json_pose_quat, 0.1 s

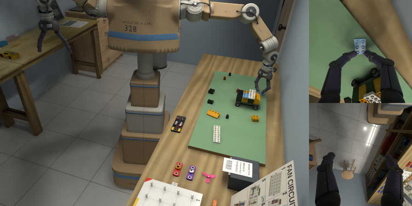R 404 -369 404, 0 0 -100, 0 100 0, 126, tips 0 -74 146, 0 74 147. L 79 723 52, 0 -1 -100, 80 59 -1, 17, tips 0 17 146, 0 -16 146. Base. Camera 1495 220 892, -82 -9 -57, -11 99 0
{"right": {"position": [0.404, -0.369, 0.404], "rotation": [0.001, 0.000, 1.000, 0.001], "gripper": 0.126, "thumb": [0.000, -0.074, 0.146], "index": [0.000, 0.074, 0.147]}, "left": {"position": [0.079, 0.723, 0.052], "rotation": [0.000, 0.451, 0.893, -0.003], "gripper": 0.017, "thumb": [0.000, 0.017, 0.146], "index": [0.000, -0.016, 0.146]}, "base": [0.000, 0.000, 0.000]}

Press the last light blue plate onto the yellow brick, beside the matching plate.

{"left": {"position": [0.078, 0.723, 0.043], "rotation": [0.000, 0.451, 0.893, -0.002]}}
